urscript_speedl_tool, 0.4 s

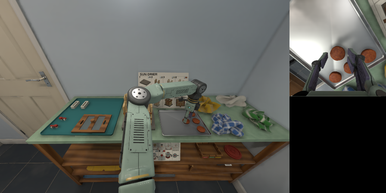R 297 498 487, 0 100 0, 64 0 77, 57. Base. Camera 540, 0 55 84, 100 0 0

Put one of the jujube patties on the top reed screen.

speedl(in_tool([0.000, 0.000, 0.035, 0.00, 0.00, 0.00]), a=5)
rq_move(133)
set_base([0.000, 0.000, 0.000])
